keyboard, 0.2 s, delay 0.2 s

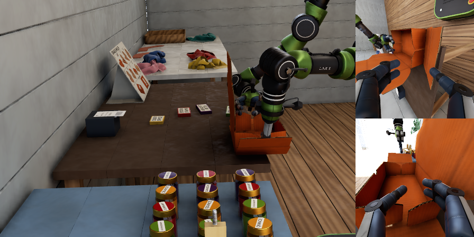R 234 461 1690, -28 16 -95, -95 -19 25, 32, tips 0 -25 146, 12 24 146, -12 26 147. L 233 399 1345, -2 59 80, -9 80 -59, 61, tips 0 40 146, 12 -38 147, -12 -38 147. Base. Camera 1326, -1 27 96, 100 5 0

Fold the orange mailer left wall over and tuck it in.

R> x3 middle 0 -1 0 L> d2 f34 s14 i3
